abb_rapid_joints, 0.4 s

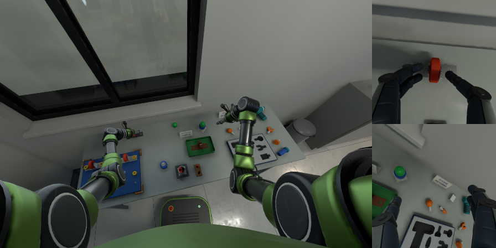R joints 14 13 101 26 -109 33, 620 -295 270, 63 -7 -78, 53 -70 48, 126, tips 0 -75 146, 12 74 147, -12 74 147. L joints 25 22 49 52 -66 43, 645 372 61, 50 8 -86, 15 -99 0, 44, tips 0 31 145, 12 -30 147, -12 -30 146. Torso joints 796. Base. Camera 104 -4 988, 54 -3 -84, -6 -100 0
T_ROB_R: MoveAbsJ [14.1,12.5,100.6,26.4,-108.5,32.6], vmax, fine, tool0;
T_ROB_R: g_MoveTo 126.1;
T_ROB_R: Set_thumb [0.0,-74.8,145.6];
T_ROB_R: Set_index [11.5,73.6,146.7];
T_ROB_R: Set_middle [-11.5,73.6,146.7];
T_ROB_L: MoveAbsJ [24.7,21.7,49.2,52.1,-66.2,42.7], vmax, fine, tool0;
T_ROB_L: g_MoveTo 43.6;
T_ROB_L: Set_thumb [0.0,30.9,145.1];
T_ROB_L: Set_index [11.5,-29.8,146.9];
T_ROB_L: Set_middle [-11.5,-29.8,146.4];
Set_torso [795.5];
Set_base [0.0,0.0,0.0];

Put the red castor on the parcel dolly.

T_ROB_L: g_MoveTo 29.0;
T_ROB_L: Set_thumb [0.0,23.8,145.1];
T_ROB_L: Set_index [11.5,-21.4,146.2];
T_ROB_L: Set_middle [-11.5,-21.7,146.4];
